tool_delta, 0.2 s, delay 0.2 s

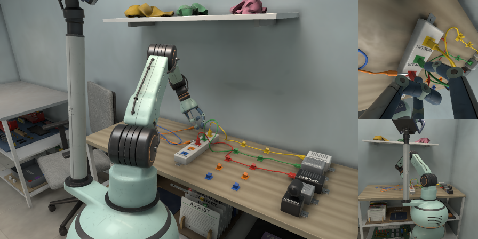R 78 525 1200, 40 86 -32, 65 -51 -57, 32, tips 0 29 102, 19 10 146, -19 11 147. Base. Camera 622, -1 37 93, 100 3 0

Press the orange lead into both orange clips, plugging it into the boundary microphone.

R514482476555497526499t500500501i500500500m500499499 B500500500
